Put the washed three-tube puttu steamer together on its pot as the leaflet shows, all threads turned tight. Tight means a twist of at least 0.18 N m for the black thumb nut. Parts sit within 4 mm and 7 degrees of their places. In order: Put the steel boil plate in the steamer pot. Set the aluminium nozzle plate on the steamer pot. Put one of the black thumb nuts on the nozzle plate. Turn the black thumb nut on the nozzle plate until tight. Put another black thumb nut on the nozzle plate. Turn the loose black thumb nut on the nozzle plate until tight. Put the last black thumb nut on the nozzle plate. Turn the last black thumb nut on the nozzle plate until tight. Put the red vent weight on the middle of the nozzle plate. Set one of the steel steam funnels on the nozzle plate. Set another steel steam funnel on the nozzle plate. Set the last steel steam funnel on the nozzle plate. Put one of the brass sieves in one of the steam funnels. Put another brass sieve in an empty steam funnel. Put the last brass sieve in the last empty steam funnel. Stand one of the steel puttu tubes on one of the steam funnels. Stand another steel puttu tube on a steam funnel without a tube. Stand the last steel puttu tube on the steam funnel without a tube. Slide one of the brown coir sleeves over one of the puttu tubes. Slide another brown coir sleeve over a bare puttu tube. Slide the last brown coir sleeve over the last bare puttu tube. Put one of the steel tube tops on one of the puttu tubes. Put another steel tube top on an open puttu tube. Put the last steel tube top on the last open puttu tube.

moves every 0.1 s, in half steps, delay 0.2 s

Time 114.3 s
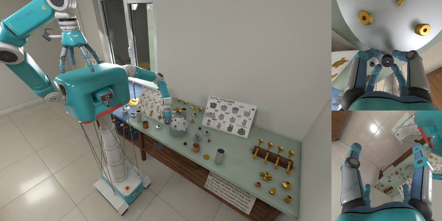C533 R421544406500600501561499579126t500427623i572500623m500572623r428500623e358526404 L508712532501600499585499448037t500525623i525500623m500475623r475500623e487633598

L497498501499392502500
L500498500500392500500
L500498500500392500500
L497498501499392502500
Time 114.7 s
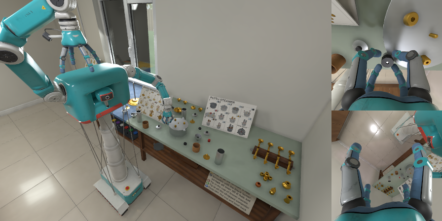C533 R421544406500600501561499579126t500427623i572500623m500572623r428500623e358526404 L508713532501600499596500527037t500525623i525500623m500475623r475500623e482639598

L499498502499390502500
L499498502500396500500e479528493
L497498501500420500500
L500496500500448500500
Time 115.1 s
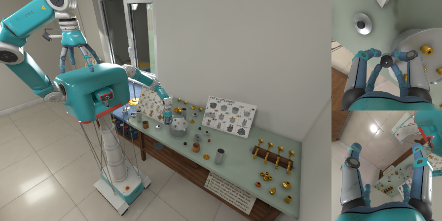C533 R421544406500600501561499579126t500427623i572500623m500572623r428500623e358526404 L508713532500600500546500589037t500525623i525500623m500475623r475500623e477647597

L500498500500474500500
hold
hold
hold
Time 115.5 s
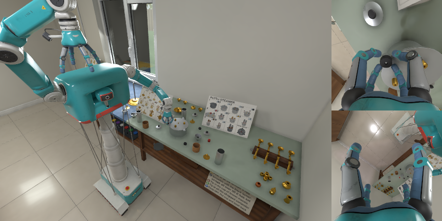C533 R421544406500600501561499579126t500427623i572500623m500572623r428500623e358526404 L508713532500600500513500599037t500525623i525500623m500475623r475500623e474650596

L499496497t500494500i496500500m500505500r505500500
hold
L499496497t500494500i495500500m500505500r505500500
L499496497t500494500i495500500m500505500r505500500
Lt500495500i495500500m500505500r505500500
L498498499500508500500t500499499i495500500m500505500r505500500
